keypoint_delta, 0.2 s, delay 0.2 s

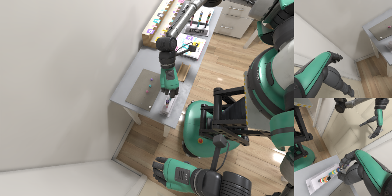R 64 576 281, 0 100 0, 13 0 -99, 16, tips 15 31 124, 24 62 125, 6 62 125, -10 40 66, -22 39 59. L 43 521 -37, 0 100 0, 98 0 -22, 96, tips 15 12 123, 21 -106 124, 4 -106 125, -13 -107 122, -28 -104 102. Base. Camera 1537, -9 92 39, 100 10 0

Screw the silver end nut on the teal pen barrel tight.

R500500499476500479522501520t500501500i500498500m500498500r500500500l500500500 L500500499 B500500500
